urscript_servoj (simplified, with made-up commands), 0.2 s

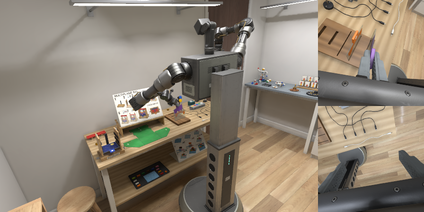R joints -20 133 23 109 -72 36 132, 428 -467 533, 0 0 -100, 0 -100 0, 110. L joints 44 37 -68 119 -50 -25 -113, 413 39 215, 15 -70 -70, -97 -25 3, 6. Torso joints 917. Base. Camera -885 876 840, 83 -41 -37, -47 -88 -8
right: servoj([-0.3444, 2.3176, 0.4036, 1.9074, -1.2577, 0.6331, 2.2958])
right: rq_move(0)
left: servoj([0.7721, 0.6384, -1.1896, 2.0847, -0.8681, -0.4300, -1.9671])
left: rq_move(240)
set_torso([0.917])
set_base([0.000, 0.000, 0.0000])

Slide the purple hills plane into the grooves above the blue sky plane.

right: servoj([-0.3444, 2.3159, 0.4011, 1.9054, -1.2579, 0.6312, 2.2921])
left: servoj([0.5003, 0.8297, -1.0869, 2.1951, -0.5352, -0.4049, -2.1249])
left: rq_move(255)
set_base([0.000, 0.000, -0.0006])
